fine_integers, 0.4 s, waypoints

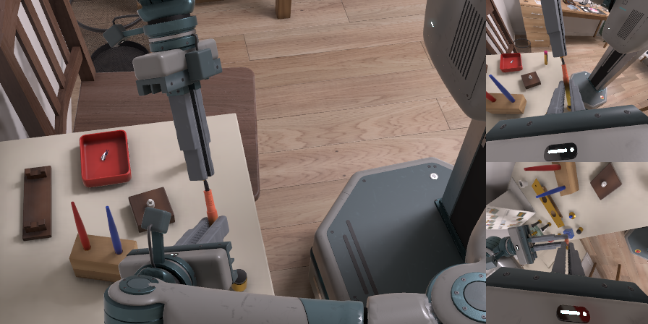R 596 204 1016, -4 63 -77, -66 -60 -46, 7. L 593 262 958, -44 -70 -56, -90 32 30, 13. Base. Camera 681 789 1787, -15 -60 -79, -97 24 0
59645,20356,101559,-23353,8609,3588,658,59314,26204,95788,14018,-16812,3636,1278,0,0,0

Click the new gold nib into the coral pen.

59484,21243,100557,-23344,8613,3583,0,59326,26156,95785,14057,-16836,3693,6,61,27,0
